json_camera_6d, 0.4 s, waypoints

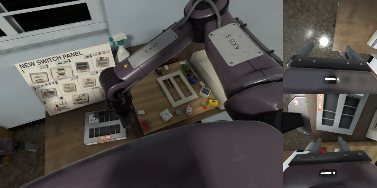R -72 120 607, -1 50 87, -41 -79 45, 57. L -490 238 520, 0 50 87, 94 -30 17, 110. Base. Head -20 60. Camera 698, 0 -50 -87
{"right": {"position": [-0.072, 0.120, 0.607], "rotation": [-0.911, 0.354, -0.210, -0.412, -0.792, 0.450], "gripper": 0.057}, "left": {"position": [-0.490, 0.238, 0.520], "rotation": [-0.341, -0.815, 0.468, 0.940, -0.296, 0.170], "gripper": 0.110}, "base": [0.000, 0.000, 0.000], "head": [-0.348, 1.049]}

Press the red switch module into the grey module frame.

{"right": {"position": [0.012, 0.135, 0.604], "rotation": [-0.853, 0.452, -0.260, -0.522, -0.741, 0.423], "gripper": 0.057}, "left": {"position": [-0.490, 0.238, 0.520], "rotation": [-0.341, -0.815, 0.468, 0.940, -0.295, 0.171], "gripper": 0.110}, "base": [0.000, 0.000, 0.000], "head": [-0.347, 1.049]}
